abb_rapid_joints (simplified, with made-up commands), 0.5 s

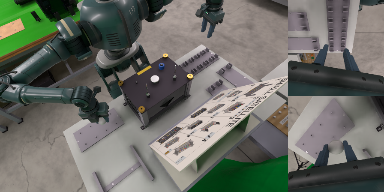R joints 96 77 -101 129 -92 85 82, 340 -307 113, 1 0 -100, 51 86 0, 38. L joints 109 84 -87 126 -76 106 -60, 320 351 237, 0 0 -100, -97 23 0, 42. Torso joints 366. Base. Camera 731 -255 763, -49 23 -84, 57 81 -11
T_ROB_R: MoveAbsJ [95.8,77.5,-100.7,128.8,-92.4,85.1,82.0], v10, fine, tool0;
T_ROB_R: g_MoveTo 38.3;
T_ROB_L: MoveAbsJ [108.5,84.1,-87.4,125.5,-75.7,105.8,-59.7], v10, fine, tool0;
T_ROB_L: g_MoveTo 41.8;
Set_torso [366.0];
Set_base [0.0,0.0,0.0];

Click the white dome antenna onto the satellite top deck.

T_ROB_R: MoveAbsJ [109.2,56.9,-94.3,130.9,-74.4,92.1,104.5], v300, fine, tool0;
T_ROB_R: g_MoveTo 0.0;
T_ROB_L: MoveAbsJ [108.8,84.0,-87.1,125.3,-75.3,106.3,-59.6], v10, fine, tool0;
Set_torso [363.2];
